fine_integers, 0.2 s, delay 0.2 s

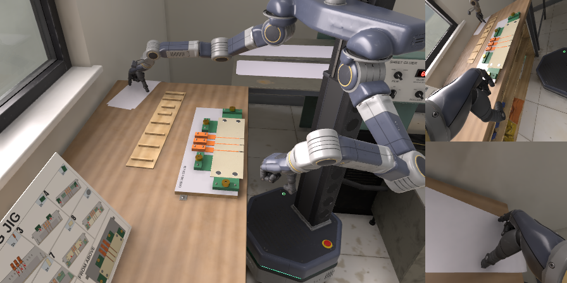R 557 -650 832, 0 0 -100, 53 -85 0, 72, tips 16 -13 123, 15 106 124, 7 44 74, -10 40 66, -22 39 60. L 390 299 938, -1 0 -100, -26 97 0, 25, tips 17 -19 107, 16 -75 108, 6 -44 74, -10 -40 66, -21 -39 59. Base. Camera 834 819 1578, -34 -73 -60, -91 42 1
55705,-65049,83172,30155,8667,35,7222,1585,-1269,12290,1480,10551,12371,673,4355,7370,-987,3996,6639,-2166,3896,5994,39000,29855,93751,4055,-31102,-28,2533,1652,-1884,10654,1620,-7478,10808,632,-4356,7408,-952,-4012,6601,-2130,-3875,5941,0,0,0

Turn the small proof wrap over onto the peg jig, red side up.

55456,-65678,82957,28901,12010,91,6941,1477,-1053,12355,1464,10582,12318,673,4355,7379,-1074,4001,6600,-2133,3879,6036,39013,29815,93759,4056,-31100,-17,2549,1649,-1893,10652,1598,-7533,10805,633,-4357,7419,-956,-4012,6612,-2061,-3875,5867,-2,-1,-3
